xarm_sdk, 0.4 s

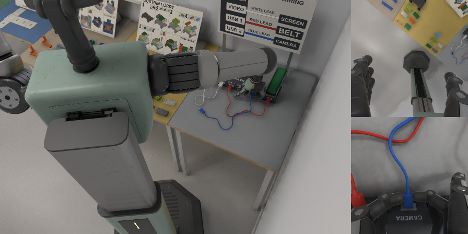R 452 -594 730, 7 0 -100, 48 88 4, 11, tips 0 -18 128, 23 84 143, 0 11 130, -23 78 145. L 533 182 1386, 0 0 -100, 0 -100 0, 126, tips 0 76 145, 23 -74 147, 0 -74 147, -23 -74 147. Base. Camera -489 -248 1938, 58 4 -81, -6 -99 -10
right.set_servo_cartesian([452.4, -594.2, 730.1, 177.9, 3.7, 151.4])
right.set_gripper_position(76)
right.move_thumb(0.0, -17.6, 128.4)
right.move_index(23.0, 83.5, 143.4)
right.move_middle(0.0, 11.3, 130.4)
right.move_ring(-23.0, 77.6, 144.7)
left.set_servo_cartesian([533.0, 182.4, 1386.5, -179.8, 0.2, 0.0])
left.set_gripper_position(850)
left.move_thumb(0.0, 75.7, 144.9)
left.move_index(23.0, -74.1, 146.5)
left.move_middle(0.0, -74.1, 146.5)
left.move_ring(-23.0, -74.1, 146.5)
base.move(0.0, 0.0, 0.0)

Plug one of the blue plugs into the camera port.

right.set_servo_cartesian([453.6, -591.8, 729.5, 177.7, 4.0, 151.9])
right.set_gripper_position(0)
right.move_thumb(0.0, -3.0, 119.6)
right.move_index(23.0, 88.8, 139.5)
right.move_middle(0.0, -11.1, 114.6)
right.move_ring(-23.0, 77.7, 144.7)
left.set_servo_cartesian([531.8, 183.7, 1386.9, -180.0, 0.1, 0.0])
base.move(-0.1, 0.1, 0.0)
